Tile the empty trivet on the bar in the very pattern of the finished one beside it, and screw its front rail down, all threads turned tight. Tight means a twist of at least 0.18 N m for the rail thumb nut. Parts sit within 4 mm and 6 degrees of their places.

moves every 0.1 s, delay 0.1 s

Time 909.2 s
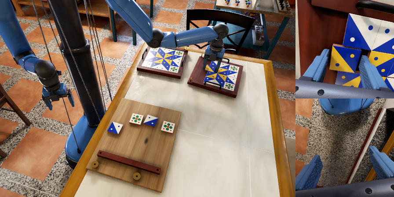C549 R396699408500600500597500522094e341665462 L589691474507600497591492460061e505648479

L511498495
L511500495
L509500497
L505501498
hold
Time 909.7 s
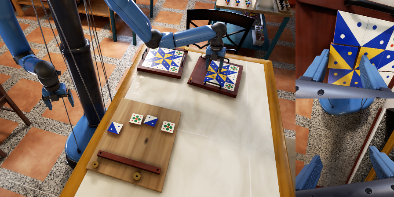C549 R395699408500600500597500522094e341665462 L593690472512599495591487460061e508646478

hold
hold
L498493501500500501500
L497488500501500502500
L492484492501500502500
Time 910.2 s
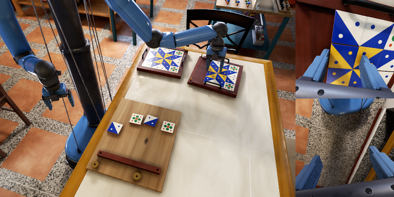C549 R395699408500600500597500522094e341665462 L593688472512599495591487460061e508646478

L485483481
L477485470500500501500
L472488462500499501500
L469492458
L469495458500498501500
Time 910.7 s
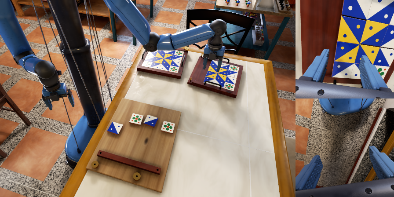C549 R395699408500600500597500522094e341665462 L582681458510599496591489461061e501650471

L470497458
L470499459499498499500
L470500459498498498500
L469500458498499498500
L469499458498499498500
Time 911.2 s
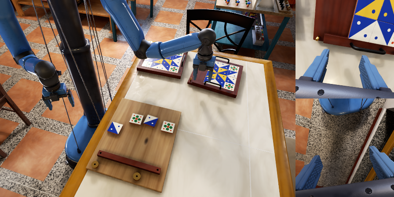C549 R395699408500600500597500522094e341665462 L566680435512599495593487464061e490655464

L470500458498498499500
L470500458497498500500
L470500458
L470500459498499501500
L470500459498498502500
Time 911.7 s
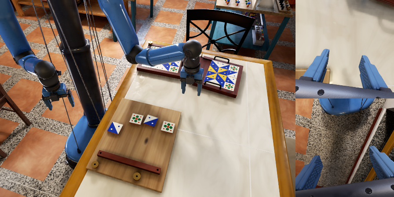C549 R395699408500600500597500522094e341665462 L549680411514599492593485467061e483657457

L469501458499498503500
L470502458500499504500
L470504458501499505500
L470506459502498505500
L473509463504499506500
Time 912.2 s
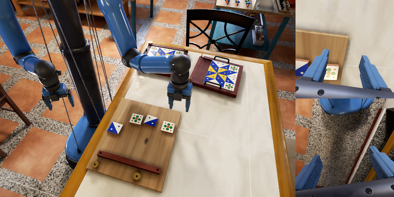C549 R395699408500600500597500522094e341665462 L533681388507599493595491471061e480654446

L477511468506499506500
L484512478504499504500
L491511488502500502500
L496506496
L499501499
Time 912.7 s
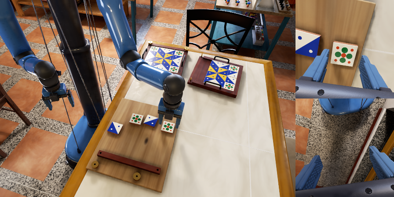C549 R395699408500600500597500522094e341665462 L524687375500600501596500471061e480650438

hold
hold
L500506500
L500512500
L500513501
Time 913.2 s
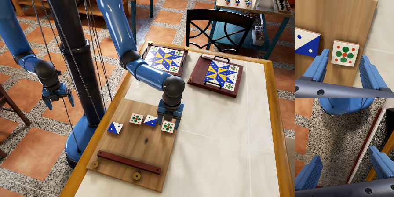C549 R395699408500600500597500522094e341665462 L523689375500600500596500471061e480650439

L500510501
L500506501
hold
hold
L500499500500500500484
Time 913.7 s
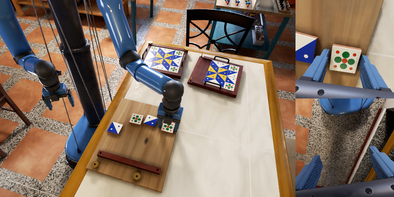C549 R395699408500600500597500522094e341665462 L524693375500600500596500471061e479651440

hold
hold
L500500500
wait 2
L500499500
L500493500500500500493
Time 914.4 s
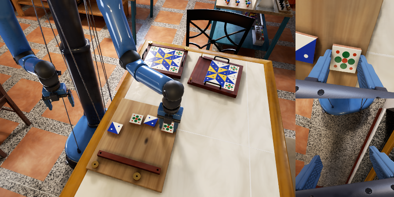C549 R395699408500600500597500522094e341665462 L524693375500600500596500471051e480651439

L501485502499500500504
L506482512498500499500
L512483525498500498500
L518487538496501496500
L523490546494501495500
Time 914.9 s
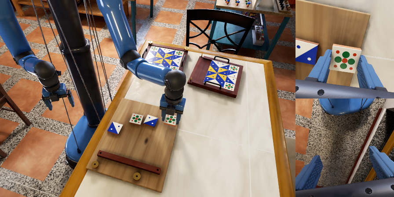C549 R395699408500600500597500522094e341665462 L528685385504600496596495471051e479654446

L525494549495501495500
L526496550498501495500
L525498549500502496500
L525499548501502497500
L525500549501501497500
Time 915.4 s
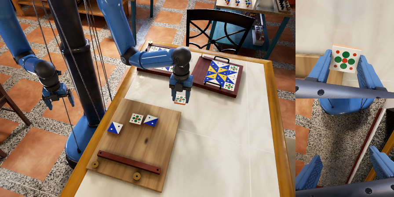C549 R395699408500600500597500522094e341665462 L542683412511599491594487469051e478659461

L526500549502501497500
L525500550502501498500
L525499549502502498500
L525499549503502499500
L526500549504501500500
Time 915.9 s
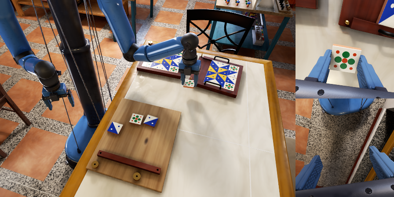C549 R395699408500600500597500522094e341665462 L556683439514599493592484465051e480660469

L526500549503501500500
L525500549503501500500
L525500549503502502500
L525500549503502503500
L526501549503501504500
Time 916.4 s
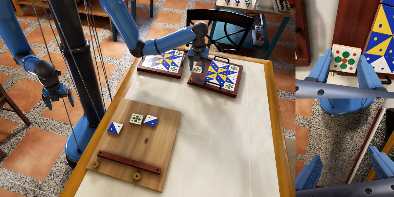C549 R395699408500600500597500522094e341665462 L569683467511599498592489462051e490657476

L525503548502501506500
L523505545501501507500
L521507540501501506500
L515508529501501504500
L509507518
